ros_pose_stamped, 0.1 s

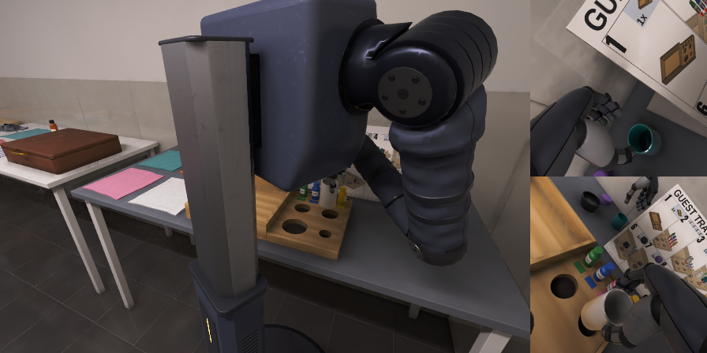R 336 100 144, 0 -1 -100, 63 77 -1, 48, tips 15 13 124, 24 76 125, 6 76 125, -10 43 55, -22 42 50. L 539 446 129, 0 1 -100, -100 6 0, 48, tips 15 -15 124, 21 -78 126, 4 -78 126, -13 -78 121, -27 -80 109. Base. Camera -282 -368 534, 54 72 -43, 80 -61 -2
right_pose: {position: {x: 0.3363, y: 0.0999, z: 0.1438}, orientation: {x: 0.336, y: 0.942, z: -0.005, w: 0.002}}
right_gripper: {position: 0.0484}
right_thumb: {thumb_x: 0.0148, thumb_y: 0.0125, thumb_z: 0.1243}
right_index: {index_x: 0.0244, index_y: 0.0760, index_z: 0.1252}
right_middle: {middle_x: 0.0060, middle_y: 0.0758, middle_z: 0.1252}
right_ring: {ring_x: -0.0105, ring_y: 0.0427, ring_z: 0.0554}
right_little: {little_x: -0.0220, little_y: 0.0416, little_z: 0.0505}
left_pose: {position: {x: 0.5386, y: 0.4464, z: 0.1286}, orientation: {x: -0.686, y: 0.728, z: 0.001, w: 0.004}}
left_gripper: {position: 0.0477}
left_thumb: {thumb_x: 0.0152, thumb_y: -0.0154, thumb_z: 0.1244}
left_index: {index_x: 0.0209, index_y: -0.0780, index_z: 0.1255}
left_middle: {middle_x: 0.0039, middle_y: -0.0782, middle_z: 0.1258}
left_ring: {ring_x: -0.0127, ring_y: -0.0784, ring_z: 0.1213}
left_little: {little_x: -0.0271, little_y: -0.0804, little_z: 0.1094}
base: {forward: 0.0000, left: 0.0000, turn_left: 0.000}

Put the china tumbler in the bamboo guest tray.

right_pose: {position: {x: 0.3157, y: 0.1388, z: 0.1444}, orientation: {x: 0.314, y: 0.949, z: -0.004, w: -0.001}}
right_gripper: {position: 0.0335}
right_thumb: {thumb_x: 0.0161, thumb_y: 0.0355, thumb_z: 0.1204}
right_index: {index_x: 0.0230, index_y: 0.0643, index_z: 0.1231}
right_middle: {middle_x: 0.0064, middle_y: 0.0642, middle_z: 0.1219}
right_ring: {ring_x: -0.0102, ring_y: 0.0425, ring_z: 0.0554}
right_little: {little_x: -0.0216, little_y: 0.0417, little_z: 0.0504}
left_pose: {position: {x: 0.5386, y: 0.4464, z: 0.1284}, orientation: {x: -0.686, y: 0.727, z: 0.001, w: 0.003}}
left_thumb: {thumb_x: 0.0153, thumb_y: -0.0155, thumb_z: 0.1244}
left_index: {index_x: 0.0209, index_y: -0.0781, index_z: 0.1255}
left_ring: {ring_x: -0.0127, ring_y: -0.0786, ring_z: 0.1214}
left_little: {little_x: -0.0270, little_y: -0.0804, little_z: 0.1094}
base: {forward: 0.0001, left: 0.0000, turn_left: 0.000}
